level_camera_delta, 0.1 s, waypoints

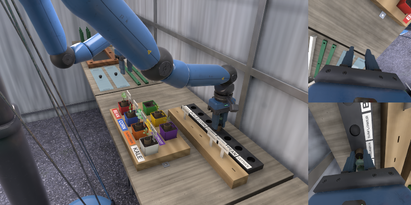R 260 560 775, 0 100 0, -92 0 -39, 25. L -150 455 1118, 0 100 0, -73 0 -68, 35. Base. Camera 1457, -1 50 86, 100 1 0

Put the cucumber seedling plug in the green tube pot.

R500480500500498500497 L500499499501501501500 B500500500
